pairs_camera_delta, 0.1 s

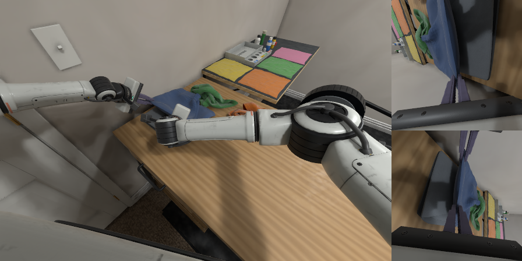R -61 -46 619, 3 -18 98, 44 -88 -18, 7. L -220 -143 703, 27 -5 96, -44 88 18, 7. Base. Head 11 49. Camera 1340, 0 -66 -75

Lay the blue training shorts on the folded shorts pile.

R: position x=-5 y=+11 z=+2 rotation rx=-0.2 ry=-0.1 rz=+0.1 grip=+1 | L: position x=-6 y=+11 z=+1 rotation rx=-0.1 ry=+0.0 rz=+0.1 grip=-3 | base forward=+0 left=+0 turn_left=+0.0 | head pan=-0.1 tilt=+0.0
